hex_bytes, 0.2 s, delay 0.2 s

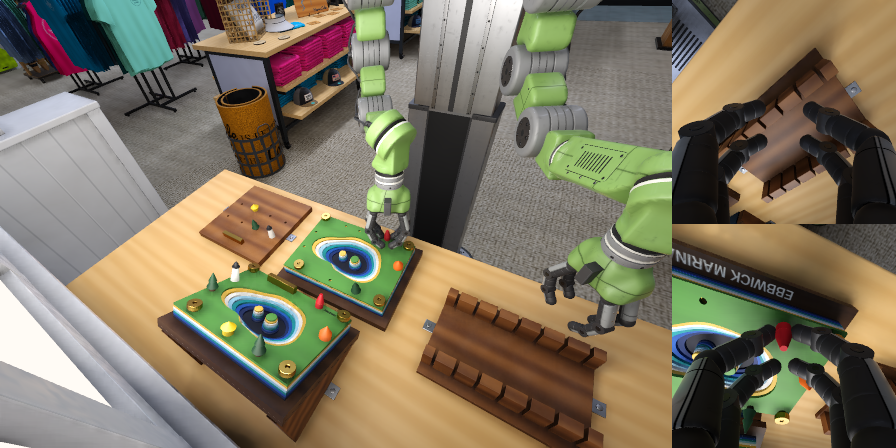R 68 548 478, -3 99 -17, 99 0 -17, 11, tips 19 -14 147, 18 14 147, -18 11 146, -18 -11 146. L 347 491 250, 0 100 0, 26 1 -97, 34, tips 18 25 147, 18 -25 147, -18 -24 146, -18 24 146. Base. Camera 622, -7 71 70, 100 10 0

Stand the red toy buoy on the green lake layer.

8037FD814800800800FFF800800800800800800800800800800800800800800800800800800BC9800800800800800800800800800800800800800800800
